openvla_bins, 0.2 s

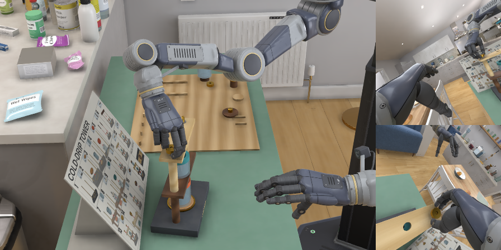R -41 55 1277, 2 83 56, 51 47 -72, 34, tips 15 22 124, 24 71 125, 7 72 125, -10 40 66, -21 39 59. L 190 159 1076, -69 53 49, 72 53 45, 96, tips 15 12 123, 21 -106 124, 4 -106 125, -13 -107 122, -28 -104 102. Base. Camera 1013, -3 -84 -54

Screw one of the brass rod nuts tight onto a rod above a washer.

128 128 128 128 130 129 65 128 132 128 128 124 128 128 124 128 128 128 128 128 128 128 128 128 128 128 128 128 255 128 128 128 128 128 128 128 128 128 128 128 128 128 128 128 128 128 128
